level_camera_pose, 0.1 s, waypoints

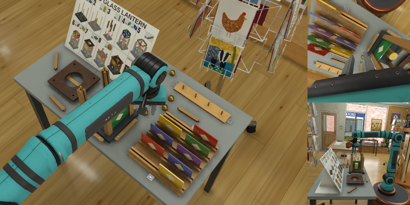R 19 996 639, 0 100 1, -100 0 0, 28. Camera 1172, 3 83 56, 100 -4 0
R505749410500600501400500500028

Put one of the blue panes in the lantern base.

R515754405500600500411500455028
